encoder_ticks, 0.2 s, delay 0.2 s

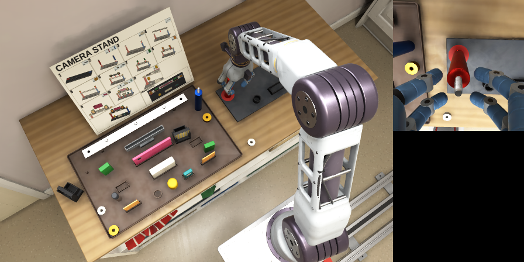R joints 13 25 107 0 48 74, 787 -121 132, 0 0 -100, 5 -100 0, 40, tips 18 -28 146, 18 28 147, -18 23 146, -18 -24 146. Torso joints 420. Camera 418 272 1097, 29 -19 -94, -54 -84 0
2201,2337,3263,2051,2593,2886,40,18,-28,146,18,28,147,-18,23,146,-18,-24,146,420

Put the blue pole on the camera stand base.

2202,2329,3256,2051,2607,2886,39,18,-28,147,18,27,147,-18,28,147,-18,-28,146,420
